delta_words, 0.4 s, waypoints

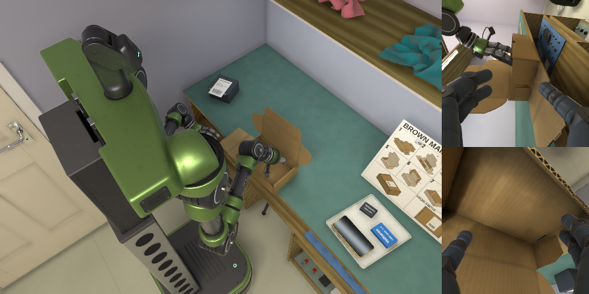R 71 1289 801, 0 93 37, -99 -4 11, 116, tips 0 -67 146, 12 66 147, -12 66 147. L -156 1296 926, 81 4 -59, -3 100 2, 60, tips 0 39 145, 12 -38 147, -12 -38 147. Base. Camera 2121, -9 82 57, 99 11 0

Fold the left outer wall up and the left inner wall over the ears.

R right 16 down 56 away 1 tipaway 0 open 1t500500500i500500499m500501500 L right 0 open 1t500500500i500500500m500500500
